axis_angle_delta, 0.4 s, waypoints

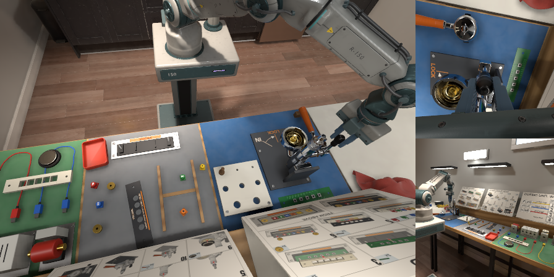R 604 405 201, 0 0 -100, 96 29 0, 23. Base. Camera 826 -70 707, -48 14 -87, 18 98 6

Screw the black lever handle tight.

position: 0.1 0.2 0.0; rotation: 0.00 0.00 -1.00 51.0; gripper: 1.5
base: 0.0 0.0 0.0
